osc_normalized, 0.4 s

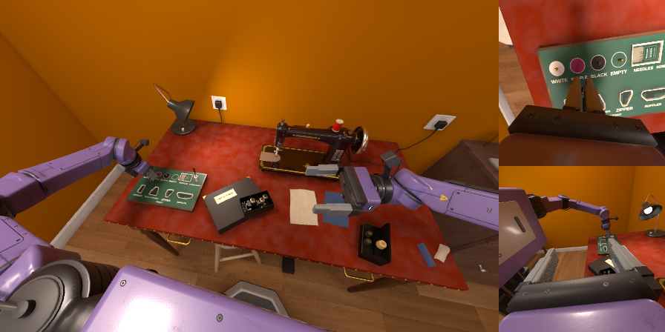R 382 -72 332, -21 97 -7, 98 22 1, 94. L 463 555 55, 20 -5 -98, -24 -97 0, 10. Base. Camera 124 20 693, 61 16 -78, 26 -97 0

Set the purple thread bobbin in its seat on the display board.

[0.000, 0.000, 0.000, 0.000, 0.000, 0.000, -1.00, 0.002, 0.001, -0.012, 0.000, 0.000, 0.000, 0.87, 0.000, 0.000, 0.000]
